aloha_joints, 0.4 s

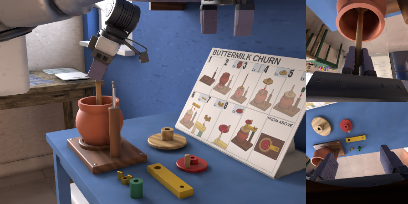R joints 104 44 -89 109 103 -97 66, 482 -189 344, 0 0 -100, 0 -100 0, 94. L joints 100 28 -105 129 114 -86 65, 298 105 218, -37 21 -91, -50 -87 0, 13. Torso joints 299. Camera -7 -741 373, 48 84 -25, 87 -49 0
[1.753, 0.493, -1.835, 2.243, 1.995, -1.507, 1.142, 0.14, 1.824, 0.764, -1.554, 1.899, 1.806, -1.692, 1.150, 1.00, 0.299]

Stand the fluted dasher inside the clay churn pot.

[1.751, 0.494, -1.837, 2.245, 1.990, -1.505, 1.143, 0.43, 1.824, 0.765, -1.554, 1.899, 1.806, -1.692, 1.150, 1.00, 0.299]
